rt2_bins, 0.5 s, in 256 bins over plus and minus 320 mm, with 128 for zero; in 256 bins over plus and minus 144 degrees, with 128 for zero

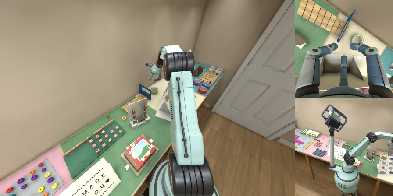R 522 -441 279, 38 0 -93, 2 -100 1, 37, tips 0 -27 147, 23 13 147, -23 13 147. Base. Camera 28 149 741, 51 -54 -67, -73 -69 0

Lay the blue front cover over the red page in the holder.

0 128 128 128 128 128 128 190 128 128 128 128 128 128 128 128 128 128 125 128
